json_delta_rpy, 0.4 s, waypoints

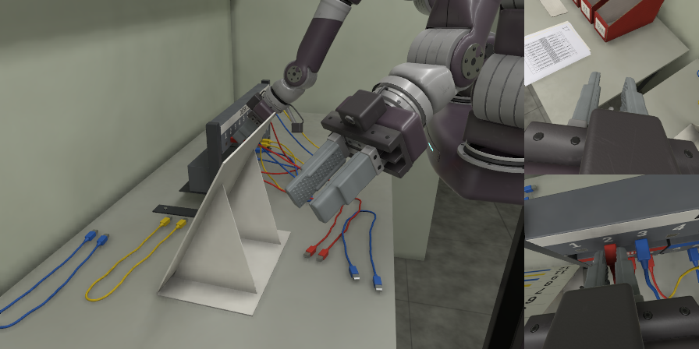R 590 -82 204, 69 0 -73, 1 -100 0, 14. L 316 526 365, 55 64 -53, 76 -65 -1, 29. Base. Camera 265 902 563, 24 -88 -41, -97 -26 -1

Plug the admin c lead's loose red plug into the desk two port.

{"right": {"position": {"x": 0.5, "y": 1.5, "z": -0.4}, "rotation": {"roll": 0.3, "pitch": -1.6, "yaw": -0.3}, "grip": 0.30}, "left": {"position": {"x": 4.1, "y": 0.3, "z": -1.3}, "rotation": {"roll": 0.0, "pitch": 0.2, "yaw": 0.0}}, "base": {"forward": -0.4, "left": 0.2, "turn_left": 0.0}}
